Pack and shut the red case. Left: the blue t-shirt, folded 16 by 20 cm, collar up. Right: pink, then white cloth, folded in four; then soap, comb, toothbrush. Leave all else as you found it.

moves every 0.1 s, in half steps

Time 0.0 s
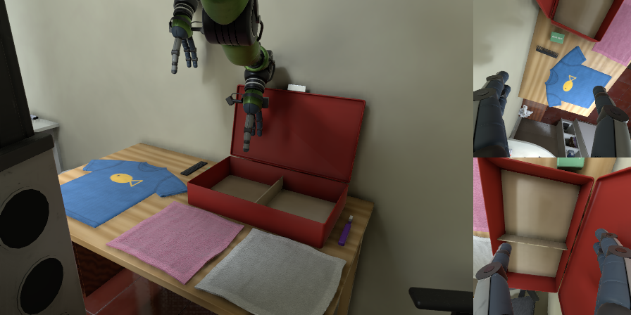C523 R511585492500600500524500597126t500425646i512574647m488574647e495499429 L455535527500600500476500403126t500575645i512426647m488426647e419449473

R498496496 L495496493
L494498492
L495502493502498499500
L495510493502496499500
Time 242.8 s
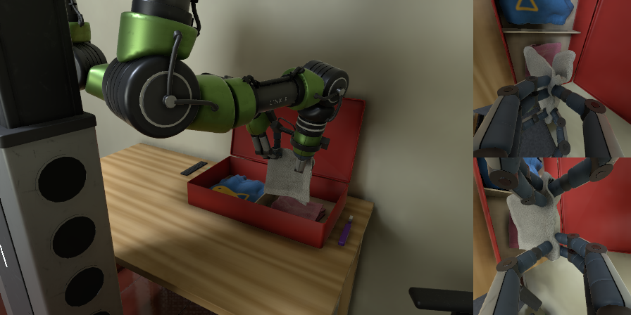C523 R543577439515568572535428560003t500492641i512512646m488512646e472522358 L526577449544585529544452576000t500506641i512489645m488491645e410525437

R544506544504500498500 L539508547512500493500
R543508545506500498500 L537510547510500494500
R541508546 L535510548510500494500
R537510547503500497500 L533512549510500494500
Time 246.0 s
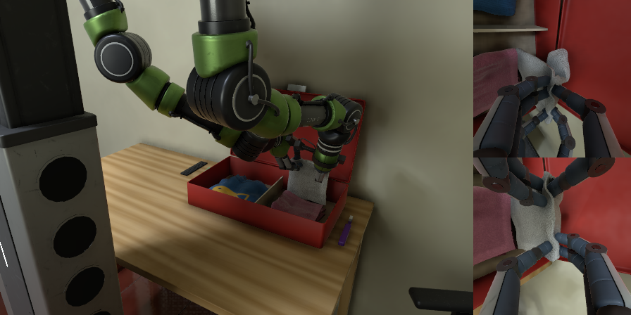C523 R561596465517563576532424556003t500492641i512512646m488512646e496526376 L544596475553571546536432563000t500506642i512490645m488491645e436520439

R486516476 L481518480
R486516476498500501500 L480518478
R485514474498500501500 L479518476
R485514474 L479516476
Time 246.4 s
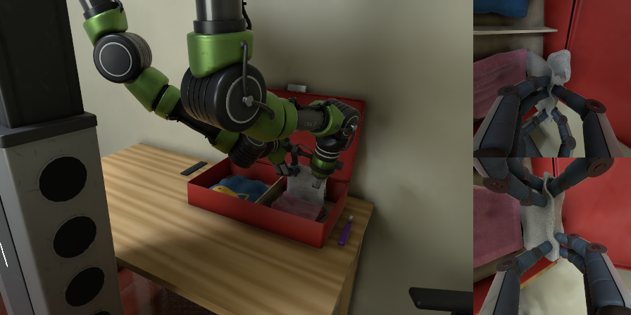C523 R559599461516564575533425557003t500492641i512512646m488512646e494526374 L542599471554571546537432563000t500506642i512490645m488491645e436520437

R484514472498502501500 L479516476
R485514474498502501500 L479516476
R485512474496502502500 L479516476
R485512474496500502500 L479514476
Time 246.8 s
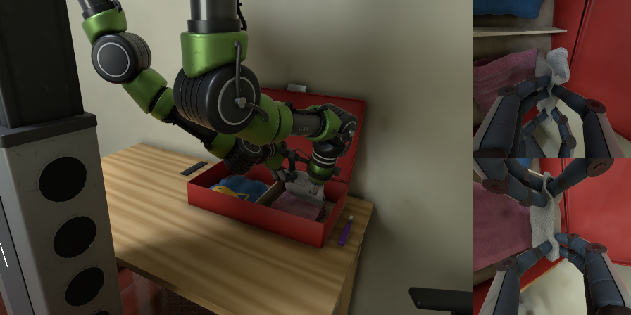C523 R557602457516565574534426558003t500492641i512512646m488512646e492526372 L540601467554571546537432563000t500506642i512490645m488491645e436520436

R485512474496500502500 L480514478
R486512476496500502500 L480516478
R486512476496500502500 L480516478498500501500
R485512474496500502500 L480514478
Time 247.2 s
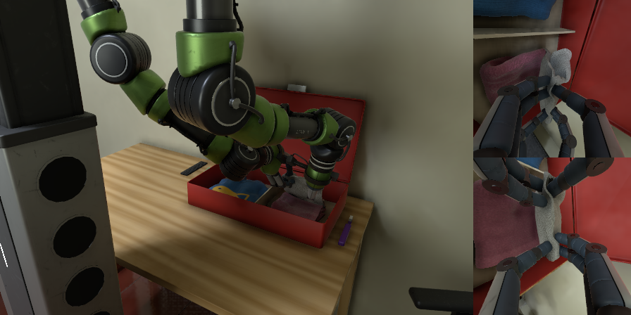C523 R554604453515567573535428560003t500492641i512512646m488512646e490526371 L538604463554571545537432564000t500506642i512490645m488491645e436520435

R485510474496500502500 L479514476
R485510474496500502500 L479514476
R485510474496500502500 L479512476
R486510476496500502500 L482512477499500503500
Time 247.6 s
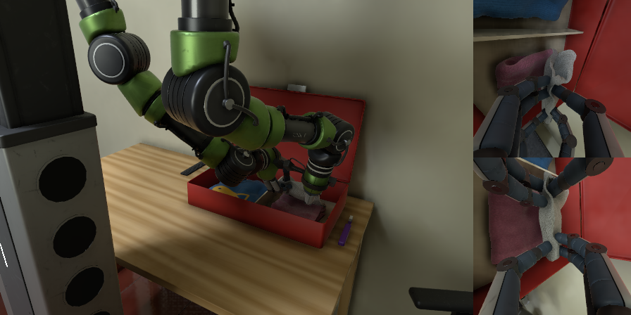C523 R552606449514569571536429561003t500492641i512512646m488512646e488526369 L535606459553572545537432564000t500506642i512490645m488491645e436520434

R486508478 L483510479
R490506482 L485508485
R493502488498500501500 L487506490
hold
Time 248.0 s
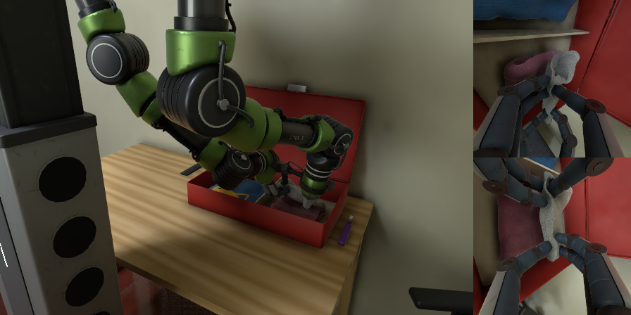C523 R551608446513570571536430562003t500492641i512512646m488512646e486525368 L534607456553572544538433564000t500506642i512490645m488491645e435520433

hold
hold
R499498498
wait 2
R498496496t500514494i500484493m500484493 L493498499t500488495i500512496m500512495
R498494494497500499500i500485493m500485493 L493496499498500501500t500490496i500510496m500511496
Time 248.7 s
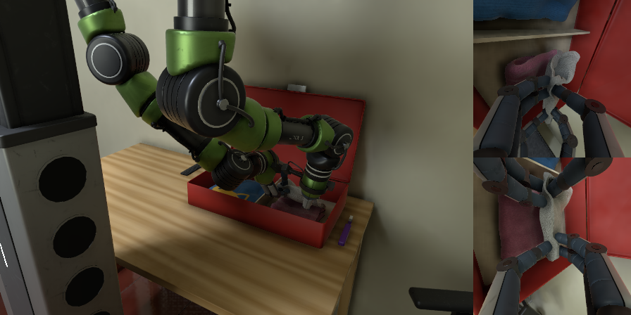C523 R550607446513570570536431562003t500492641i512512646m488512646e486525368 L534607456553572544538433564000t500507642i512490645m488490645e436520432

R496494495t500509497i500489495m500489495 L492494497t500495498i500506498m500507497
R496492495498500501500t500497502i500499499m500499499 L492494497496500502500t500504502i500499500m500499500
R496492495498502501500t500487504i500508501m500507501 L492494497t500514503i500491501m500490501
R496492495i500507501m500506501 L492494497496500502500t500511503i500494501m500493501
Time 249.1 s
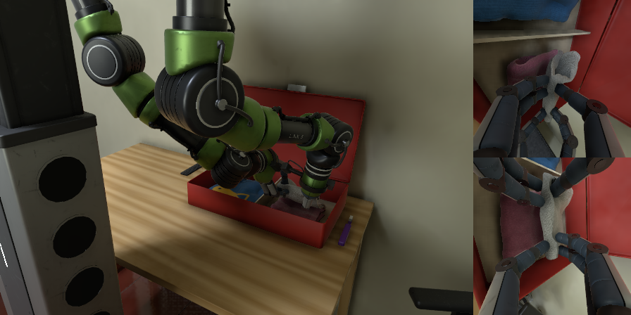C523 R550607445513571569537432563013t500485644i512515646m488515646e486525368 L533607456552574543538435565012t500514644i512485646m488485646e433521433

R496492495498500501500t500483502i500514501m500513501 L494494496496500502500t500518502i500486501m500486500
R494494496496500502500t500494501i500505500m500505500 L496492495496500502500t500506501i500495501m500495500
R496494495t500490500i500510500m500510500 L496494495t500511500i500489500m500490500
R496494495t500495500 L496494495496500502500m500493500
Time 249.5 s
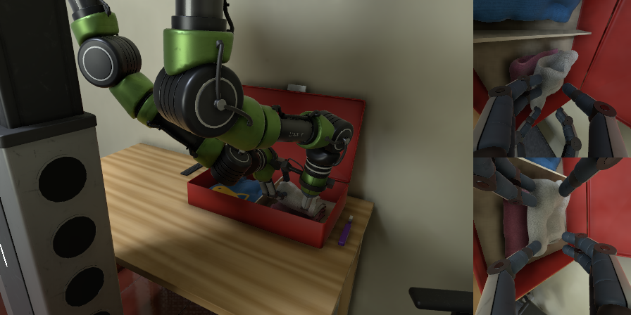C523 R550606445513572568537433564035t500473646i512525647m488525647e485525367 L532606455551575542539436567034t500526646i512475647m488476647e431522433

hold
hold
hold
hold
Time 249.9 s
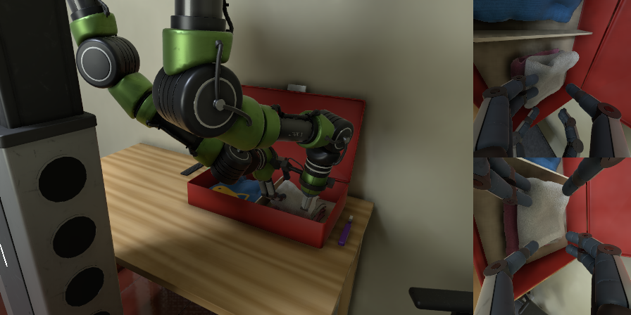C523 R550606444513572568537433564042t500470646i512529647m488529647e485525367 L532606455551576541539437567042t500530645i512471647m488471647e430522434

hold
R497496499498500501500 L497496499
R497494499 L497492497499500503500t500501500i500499500m500499500
R497488499496500502500 L495486498495498504500
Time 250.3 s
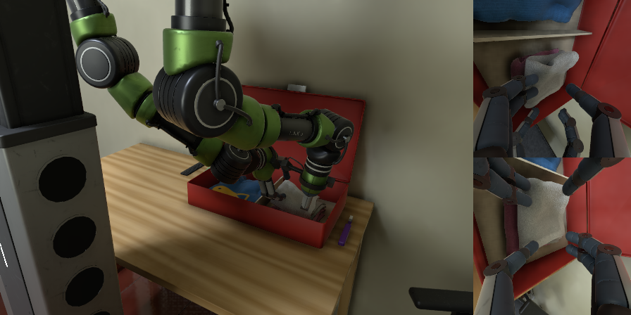C523 R550605444512573567538434565042t500470646i512529647m488529647e485525367 L532605454550576541540438568043t500531645i512471647m488471647e429522434

R498482496496500502500t500499500m500501500 L492482497492498506500t500502500i500498500m500498500
R498478494494500502500 L488478498490498506500t500501500
R498476490493500503500i500501500 L485476500489500509500t500502500i500498500m500498500
R500474489491500504500 L482474503487500510500
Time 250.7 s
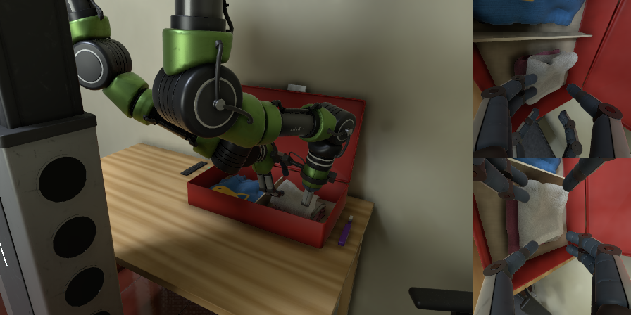C523 R550602443511575565539436567043t500469646i512529647m488530647e485525367 L531602454547580537541443571046t500532645i512469647m488469647e425523435

R501476487492500506500t500499500m500501500 L481474506487500510500t500502500i500498500m500498500
R501480487492500506500 L480478510487498510500
R500484485492502506500 L479480513487498510500t500504500i500496500m500496500
R501488482492512508500 L478482516487498510500
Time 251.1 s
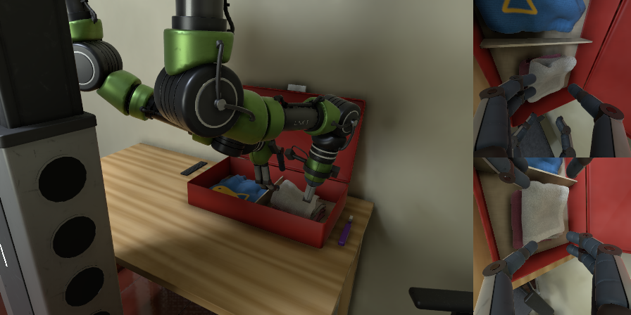C523 R550599441509579561541441570044t500469646i512530647m488530647e485525368 L528599456542586530544452576051t500535645i512467647m488467647e419524437

R502490480494524511500m500499500 L474484520488496512500t500504500i500496500m500496500
R503492477495534515500 L466484527488494512500t500504500i500496500m500496500
R502494473494538518500t500501500i500499500 L459486537488494514500t500504500i500496500m500496500
R505494470494540518500 L452488546488494514500t500504500i500496500m500495500
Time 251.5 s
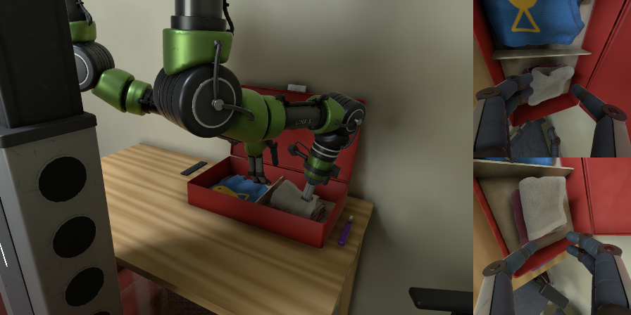C523 R551598438513581557555446564044t500469646i512530647m488530647e485525368 L523597459536590526545459580059t500539645i512463646m488463647e414525438

R506494467494540518500t500502500m500499500 L449488554488494512500t500503500i500496500
R507494465494540518500t500501500 L445490560488494512500t500504500i500495500m500495500
R506494463494538518500 L444490562488494512500t500504500
R506494463494538518500 L443492565488494514500t500505500i500495500m500495500
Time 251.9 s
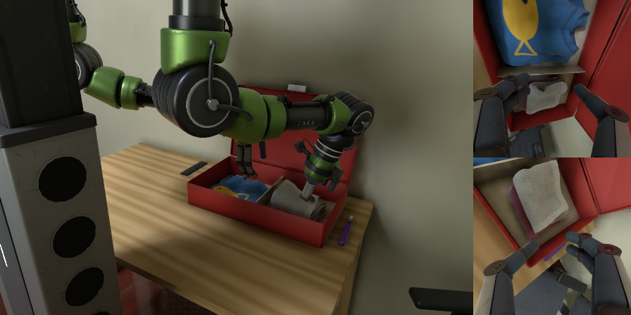C523 R553597431517585550575456549042t500470646i512529647m488529647e484525368 L513595470528594519545470584069t500544645i512458647m488458647e407526439

R508496462494538518500i500499500 L443492565488494514500
R508496462496540517500 L444494564488494514500t500505500i500495500m500495500
R509496464496540517500t500501500m500499500 L445494562489494511500
R508496466494540518500 L447498561491496510500t500504500i500496500m500496500
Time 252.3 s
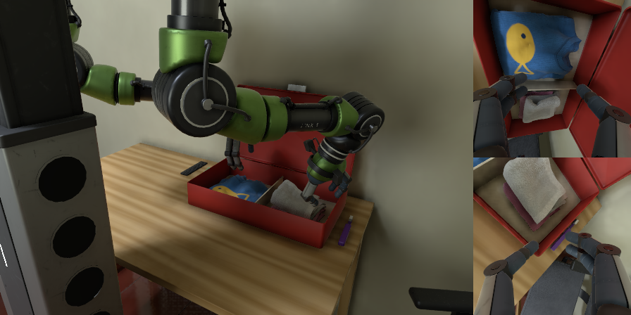C523 R554597425519588544588465532041t500470646i512529647m488529647e483525368 L504595480521597513544479587078t500548645i512453647m488453647e403526439

R507498469494538518500 L447498559493498509500t500504500i500496500m500496500
R505498470495536515500 L447502561495498509500
R504500472496534512500t500501500i500499500 L446506563495498509500t500504500i500496500m500496500
R504500472497532508500 L445508566495498509500
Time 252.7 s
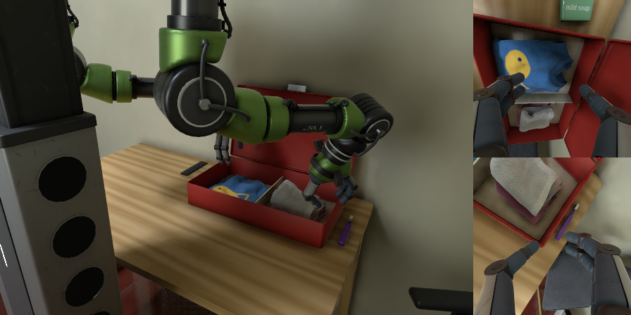C523 R555597421520590538595473514040t500471646i512528647m488528647e483525369 L496595490516598510544484589086t500552646i512449647m488449647e401526438

R505500474496530506500t500502500m500499500 L445508566495498509500t500503500i500496500m500497500
R505500476496530506500t500501500 L445510566495498509500
R503502477496530506500 L447512565497498508500t500503500i500497500m500497500
R503502477499530507500 L451514564497498508500
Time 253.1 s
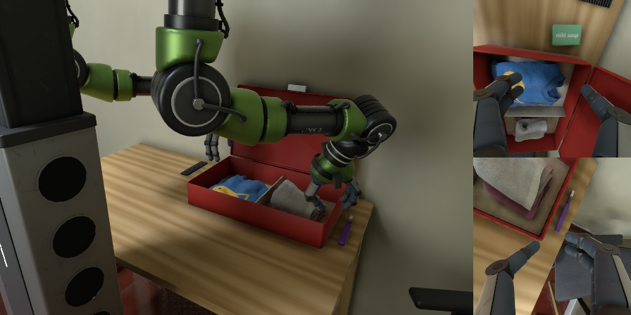C523 R557597417523592532597477498038t500472646i512528647m488527647e482525369 L487597500511599507544489589092t500555646i512446647m488446647e401526437

R503504477498530505500i500499500m500499500 L454514560497498508500t500503500i500497500m500497500
R503504477498530505500 L458516554495498509500
R504506479496530506500 L462516550495498509500t500503500i500497500m500497500
R504506479497530508500 L470516543495498509500
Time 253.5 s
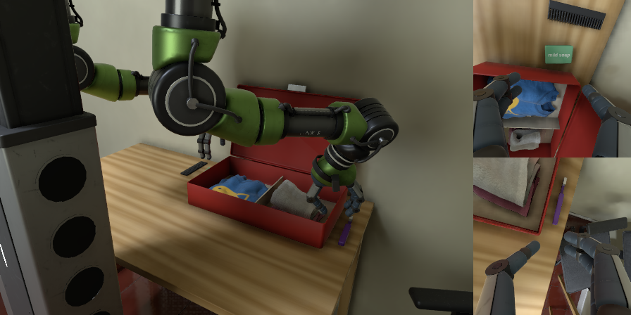C523 R557598413524593527596480482037t500472646i512527647m488527647e481525369 L480600509506600504543494590098t500558646i512443647m488444647e403526439

R504506479497530508500i500499500 L476516536495498509500
R504508479497532508500 L482518529
R503508481496532506500t500501500m500499500 L486520523498498505500
R503510481496530506500 L491522519498500505500
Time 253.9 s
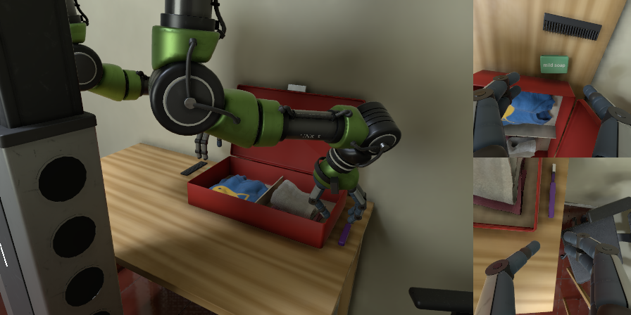C523 R558600410524595521593483466037t500473646i512526647m488526647e480525369 L478603514503600502542497591099t500559646i512443647m488443647e406526441

R501508482498530505500 L492524516
R502508484498528505500 L493522514497500503500
R501508487498526505500 L496520510499500503500
R502506490497518503500 L498516505
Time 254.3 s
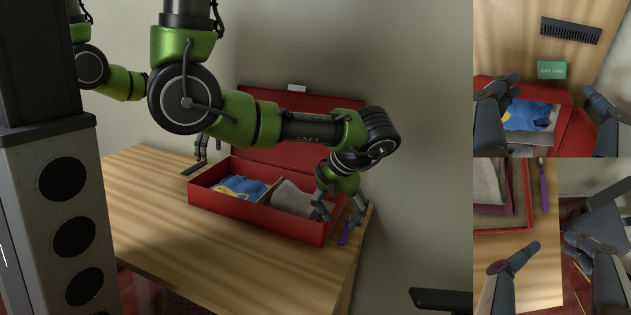C523 R559601407524596515587486452036t500473646i512526647m488526647e480525369 L477607517501600500543499590099t500559646i512442647m488443647e409525444

R501504493499512503500 L499512503
hold
R499500498500504500500 L498502501500500500500
hold
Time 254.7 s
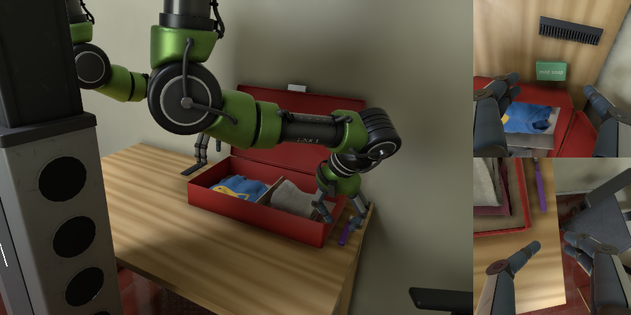C523 R559602407524596514585486449036t500473646i512526647m488526647e480525370 L477608517500600500543500591099t500559646i512442647m488443647e409525444

hold
hold
L499500498t500499500
L499504498500498500500
L497510499498496501500t500496500i500503500m500503500
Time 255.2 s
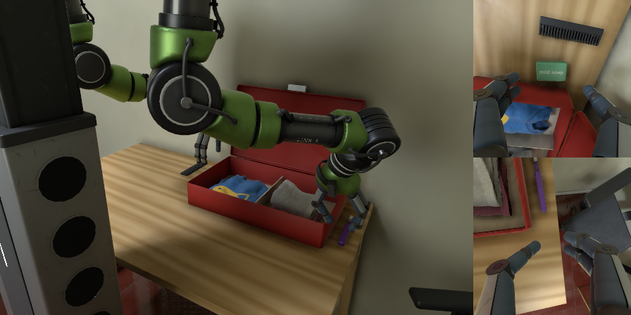C523 R559602407524596514585486449036t500473646i512526647m488526647e479525369 L477609517500600500542500591099t500558646i512443647m488443647e409525445

L497516499t500498500i500502500m500502500
L496522500498494501500t500494500i500505500m500504500
L495526498500492500500t500498500i500502500m500502500
L495530498500492500500t500495500i500504500m500503500
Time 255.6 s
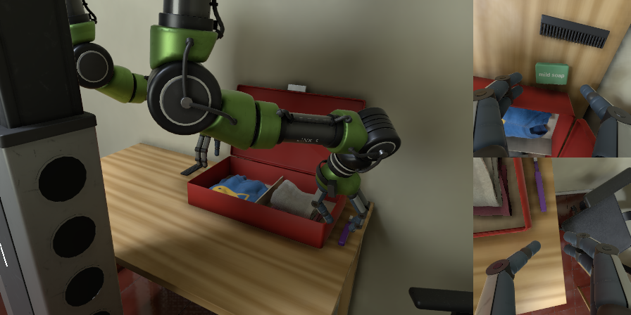C523 R559602407524596514585486449036t500473646i512526647m488526647e479525369 L476612517500600499539501592091t500554646i512446647m488446647e411525446

L495530498500492500500t500499500i500501500
L497530499498494501500t500496500i500503500m500502500
L497530499498494501500t500501500i500501500m500499500
L499528498t500501500m500501500
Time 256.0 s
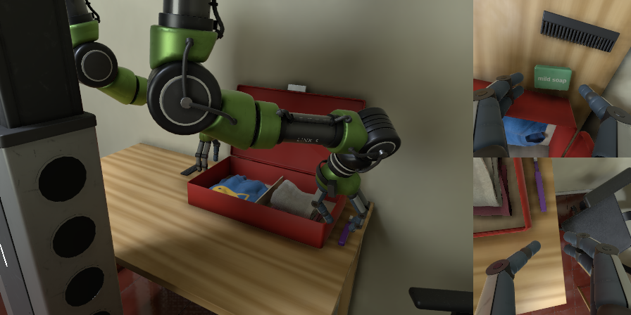C523 R559602407524596514585486449036t500473646i512526647m488526647e479525369 L476617517499600499536502593087t500551646i512448647m488447647e413525447

L497530499t500501500i500501500
L499530498
L497530499i500501500m500499500
L499526498t500496500i500503500m500502500
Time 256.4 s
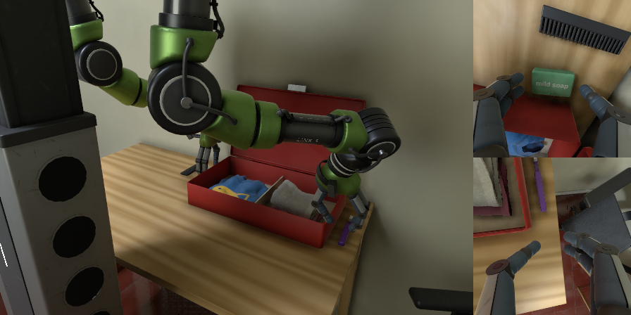C523 R559602407524596514585486449036t500473646i512526647m488526647e479525369 L476622517499600498535502594087t500553646i512449647m488448647e415524449

L499524498t500499500i500501500
L499518498t500497500i500503500m500503500
L500512500t500501500i500499500m500501500
L498506501
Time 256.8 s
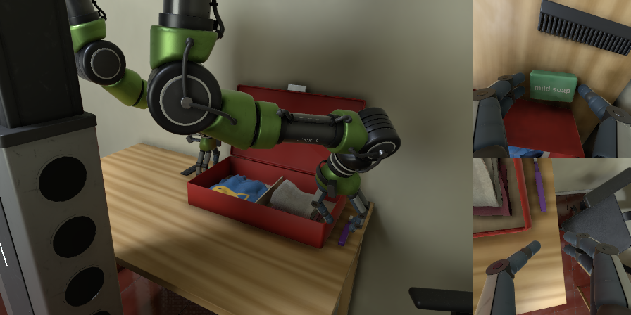C523 R559602407524596514585486449036t500473646i512526647m488526647e479525369 L476625517499600498535502594083t500550646i512450647m488450647e416524451

hold
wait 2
Lt500496500i500504500m500504500
Lt500495500i500505500m500505500
hold
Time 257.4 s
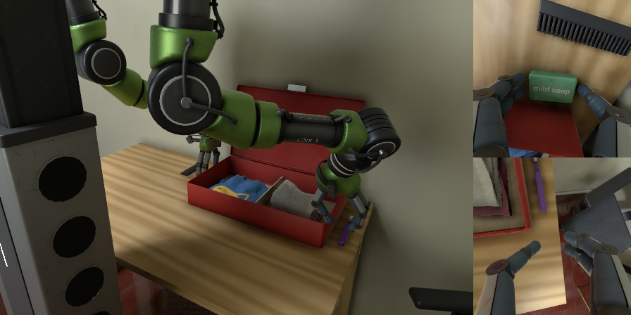C523 R559602407524596514585486449036t500473646i512526647m488526647e479525369 L476626517499600498535502594080t500549646i512452647m488452647e417524451

Lt500495500i500505500m500505500
Lt500495500i500505500m500505500
Lt500495500i500505500m500505500
Lt500495500i500505500m500505500
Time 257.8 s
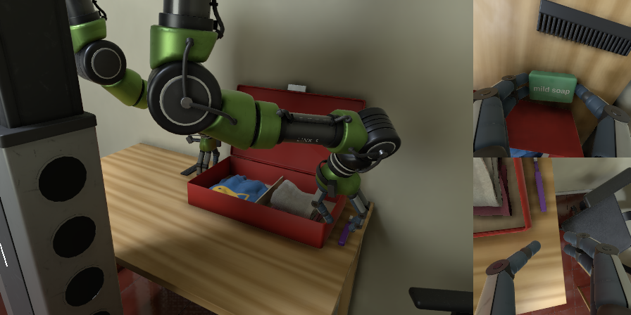C523 R559602407524596514585486449036t500473646i512526647m488526647e479525369 L476626517499600498535502594068t500543646i512458647m488458647e417524451

Lt500499500i500505500m500505500
Lt500499500i500501500m500501500
Lt500495500i500503500m500503500
Lt500491499i500505499m500505499
Lt500490499i500506500m500506500
Lt500490498i500507499m500507499
L499498498t500490499i500508499m500508499
Lt500491499
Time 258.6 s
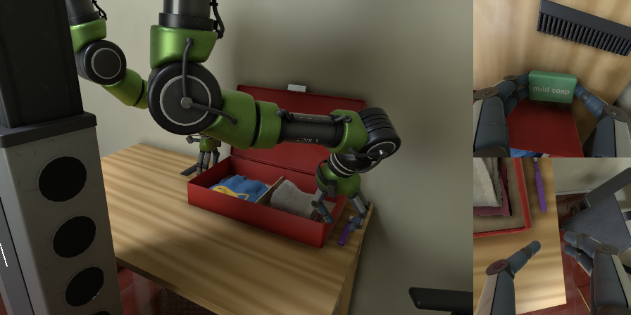C523 R559602407524596514585486449036t500473646i512526647m488526647e479525369 L476626517499600498535502594065t500541645i512459646m488459647e417524451

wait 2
L497492499
L497482499
L496466500
L496452500
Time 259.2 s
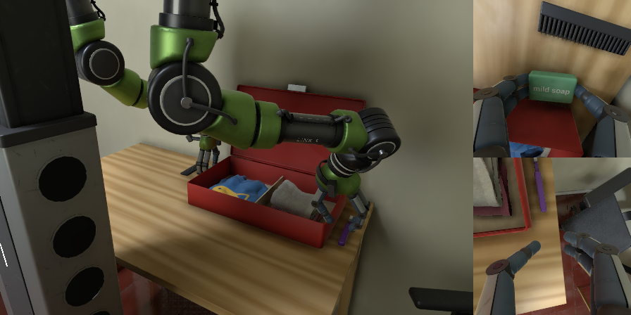C523 R559602407524596514585486449036t500473646i512526647m488526647e479525369 L476624517499600498535502594065t500541645i512459646m488459647e415524450

L495438498
L496432495
L498430494
L502436488500502500500
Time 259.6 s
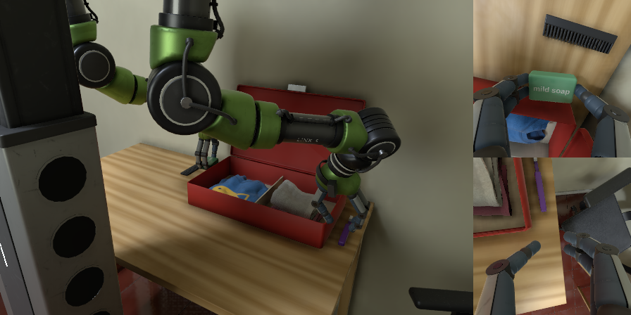C523 R559602407524596514585486449036t500473646i512526647m488526647e479525369 L475613516499600499535502594065t500541645i512459646m488459647e411525446

L514438477
L526442463500504500500
L539450453
L544460449500504500500
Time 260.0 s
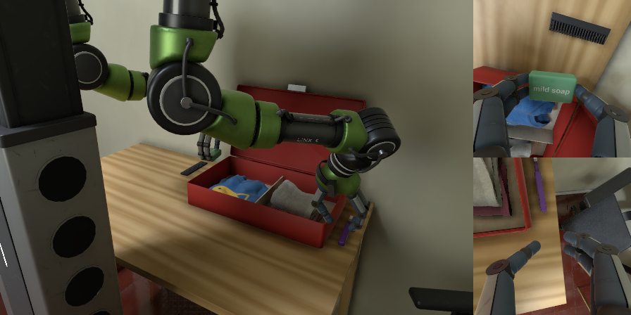C523 R559602407524596514585486449036t500473646i512526647m488526647e479525369 L479604512499600499536501593065t500541645i512459646m488459647e409525443

L546474449500504500500
L547482450500504500500
L549490451500504500500
L549492451500504500500
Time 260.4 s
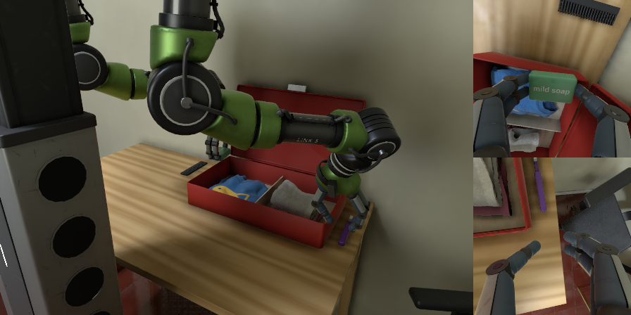C523 R559602407524596514585486449036t500473646i512526647m488526647e479525369 L487601504499600499539501592065t500541645i512459646m488459647e410525443

L550494449499504498500
L552494448499504498500
L554494447499504498500
L554496447498504501500
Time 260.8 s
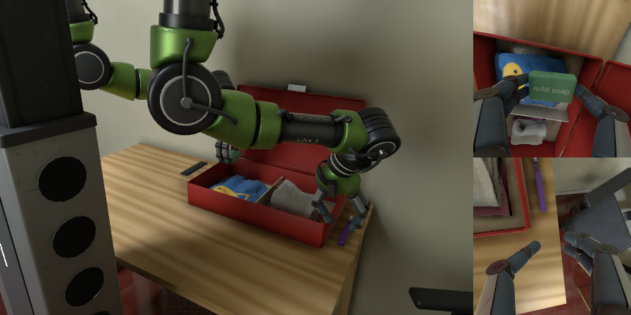C523 R559602407524596514585486449036t500473646i512526647m488526647e479525369 L495600496500600499541501591065t500541645i512459646m488459647e413525443

L556496447498504501500
L558496448500504500500
L557496448500504500500
L557496448499504498500
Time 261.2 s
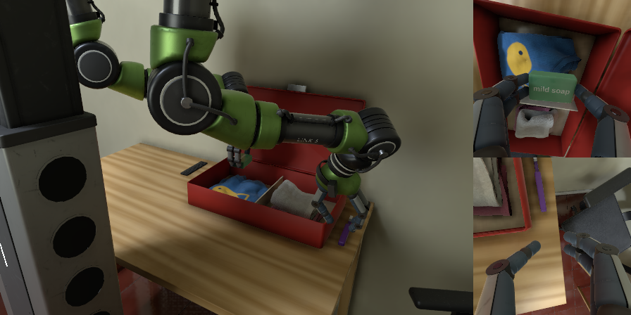C523 R559602407524596514585486449036t500473646i512526647m488526647e479525369 L505600488499600499543501590065t500541645i512459646m488459647e419524444

L557496448499504498500
L557498450499504498500
L558498452500506500500
L558498452
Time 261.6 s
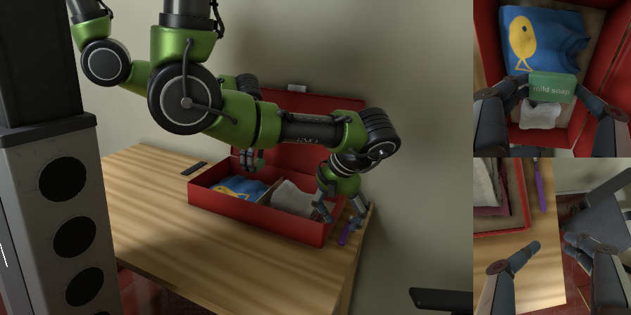C523 R559602407524596514585486449036t500473646i512526647m488526647e479525369 L515599480499600499545501589065t500541645i512459646m488459647e425523444

L558500452500504500500
L556502453500504500500
R497498499 L557504455499504498500
L557504455499504498500
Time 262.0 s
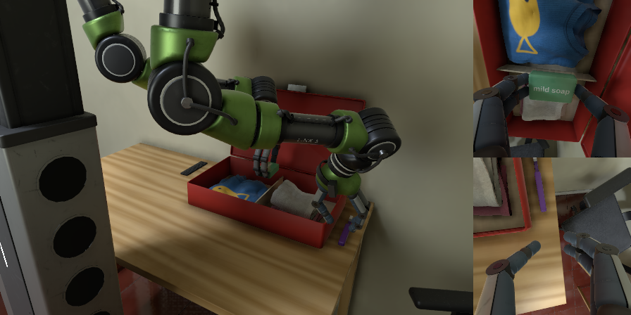C523 R559602407524596514585486449036t500473646i512526647m488526647e479525369 L524600472499600499547501588065t500541645i512459646m488459647e434520444

L558506457499504498500
L558508457500504500500
L553508461500504500500
L546508464500504500500
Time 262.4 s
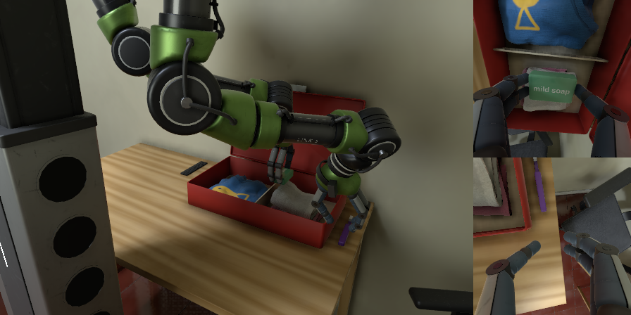C523 R559602407524596514585486449036t500473646i512526647m488526647e479525369 L534602466499600499549501587065t500541645i512459646m488459647e445516443

L534506473
L525504481
hold
hold
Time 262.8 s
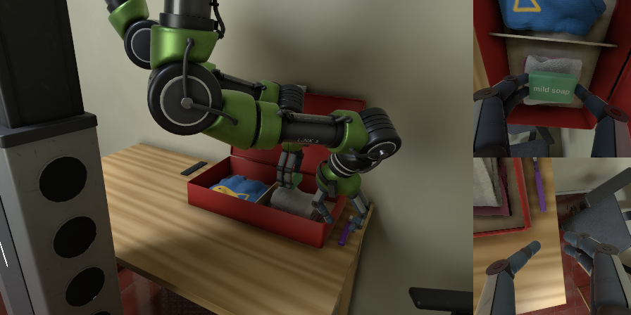C523 R559602407524596514585486449036t500473646i512526647m488526647e479525369 L539603462499600499550501587065t500541645i512459646m488459647e451513442

hold
L497498499
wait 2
L497500499
R497496499e500510500 L497506499e503508501
Re497520499 L497518499e501520502
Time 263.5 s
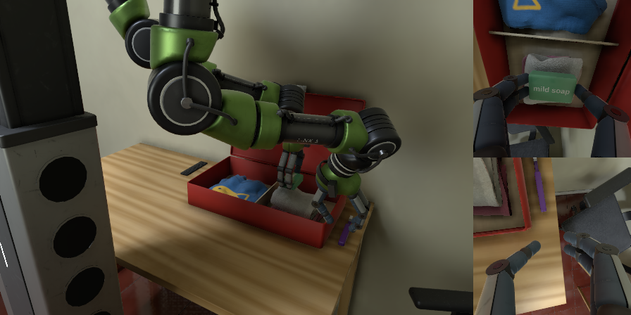C523 R559602407524596514585486449036t500473646i512526647m488526647e479525369 L539603462499600499550501587065t500541645i512459646m488459647e452513442

Re496532500 L498530501e500532500
Re495540498 L498538501e500540500
Re495544498 L498542501e500544500
Re496544500 L497542499e500546500
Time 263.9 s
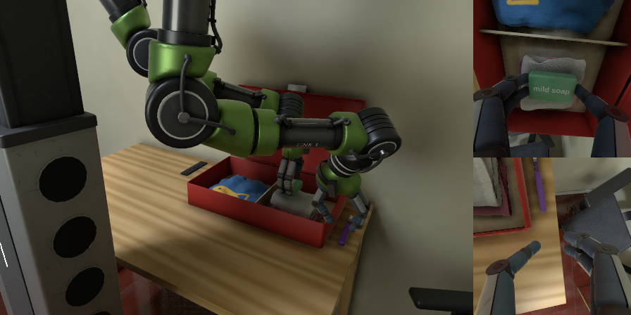C523 R559602407524596514585486449036t500473646i512526647m488526647e478531369 L539609462499600499550501587065t500541645i512459646m488459647e452518442

R497500499e497542499 L497538499e500542500
Re498534501 L497530499e500534500
L497520499e500522500
hold
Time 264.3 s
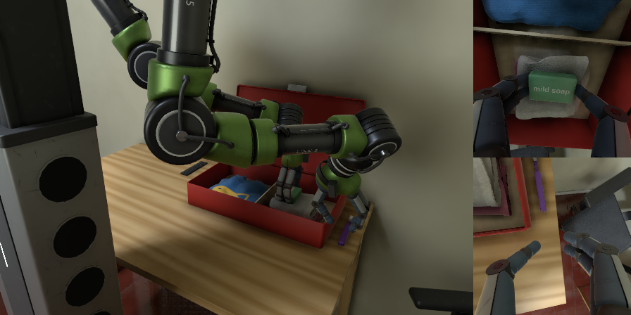C523 R559602407524596514585486449036t500473646i512526647m488526647e477537369 L539614462499600499550501587065t500541645i512459646m488459647e452524442

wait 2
Lt500490499
Lt500493500i500506500m500506500
Lt500499500i500501500m500501500
Lt500503500i500498500m500498500
Lt500503500i500497500m500497500
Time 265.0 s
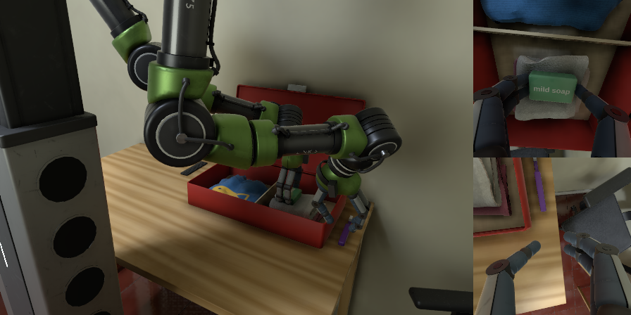C523 R559602407524596514585486449036t500473646i512526647m488526647e477537369 L539615462499600499550501587068t500543645i512458646m488458647e452525442

Lt500503500
Lt500504500i500496500m500497500
Lt500504500i500496500m500496500
hold
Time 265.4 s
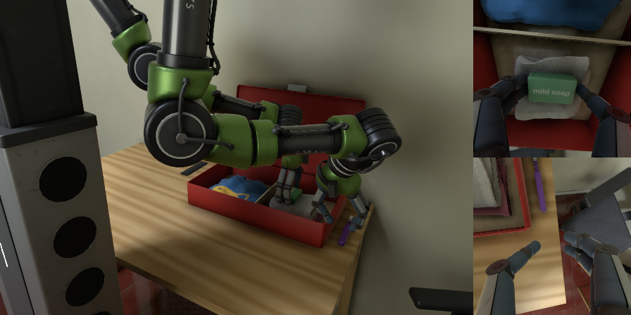C523 R559602407524596514585486449036t500473646i512526647m488526647e477537369 L539615462499600499550501587073t500546645i512456646m488456647e452525442

Li500497500
L498496501t500502500i500495500m500497500
L498494501t500503500i500494500m500496500
L497492499m500497500
